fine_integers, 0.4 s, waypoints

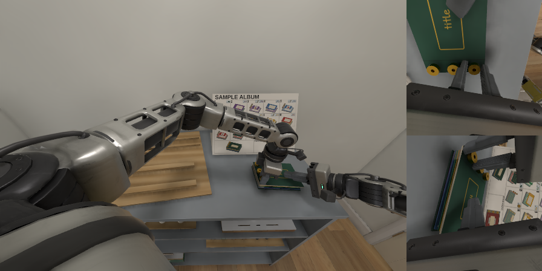R 567 -5 63, 15 85 -50, 8 50 86, 0. L 505 67 49, -1 1 -100, -94 -33 0, 26. Base. Camera 108 53 500, 63 49 -60, 62 -79 0
56707,-542,6302,2236,26430,15162,0,50523,6711,4919,-25614,18086,165,2595,0,0,0

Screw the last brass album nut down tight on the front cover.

56721,-554,6303,2241,26430,15161,0,50527,6733,4910,-22494,21820,149,1795,0,-1,0
